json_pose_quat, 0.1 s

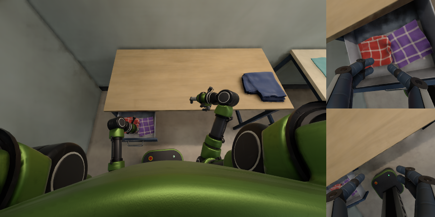R 415 -257 1032, 20 0 -98, -49 -87 -10, 70, tips 0 -44 145, 12 42 146, -12 43 147. L 357 209 855, 35 15 -92, -41 -86 -30, 29, tips 0 24 145, 12 -23 146, -12 -23 147. Base. Camera 93 -5 1706, 42 -3 -91, -8 -100 0
{"right": {"position": [0.415, -0.257, 1.032], "rotation": [0.026, -0.961, 0.257, -0.096], "gripper": 0.070, "thumb": [0.000, -0.044, 0.145], "index": [0.012, 0.042, 0.146], "middle": [-0.012, 0.043, 0.147]}, "left": {"position": [0.357, 0.209, 0.855], "rotation": [0.118, -0.953, 0.233, -0.154], "gripper": 0.029, "thumb": [0.000, 0.024, 0.145], "index": [0.012, -0.023, 0.146], "middle": [-0.012, -0.023, 0.147]}, "base": [0.000, 0.000, 0.000]}

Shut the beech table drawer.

{"right": {"position": [0.414, -0.257, 1.032], "thumb": [0.000, -0.044, 0.146], "index": [0.012, 0.043, 0.146]}, "left": {"position": [0.333, 0.212, 0.861], "rotation": [0.138, -0.923, 0.312, -0.179], "gripper": 0.030}}
